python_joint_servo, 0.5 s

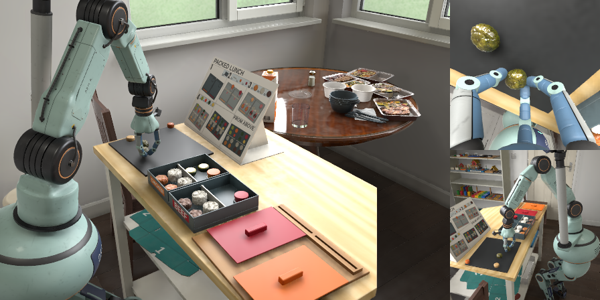R joints -59 26 113 -11 34 132, 200 403 36, -2 6 -100, 43 -90 -6, 26, tips 0 -42 147, 9 6 147, -10 6 147. Torso joints 205. Base. Camera 196 -1033 752, 18 88 -45, 98 -20 0
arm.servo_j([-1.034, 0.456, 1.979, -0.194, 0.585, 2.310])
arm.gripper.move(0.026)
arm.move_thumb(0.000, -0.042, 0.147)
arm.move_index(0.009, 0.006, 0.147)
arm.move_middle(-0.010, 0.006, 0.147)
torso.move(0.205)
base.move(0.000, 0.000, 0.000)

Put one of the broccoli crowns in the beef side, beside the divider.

arm.servo_j([-0.916, 0.268, 2.017, -0.110, 0.722, 2.044])
arm.gripper.move(0.011)
arm.move_thumb(0.000, -0.032, 0.145)
arm.move_index(0.004, 0.001, 0.145)
arm.move_middle(-0.005, -0.001, 0.144)
